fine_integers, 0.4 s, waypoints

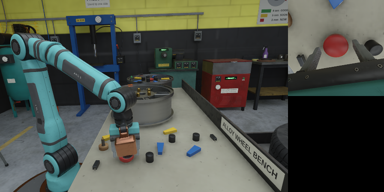R 80 -439 28, 0 0 -100, 59 -81 0, 81. Base. Camera -382 -809 435, 82 49 -28, 51 -86 -3
8026,-43851,2850,-29832,-9765,-56,8087,0,0,0

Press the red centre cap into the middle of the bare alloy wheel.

8009,-43839,2293,-29849,-9769,-49,8087,0,1,0
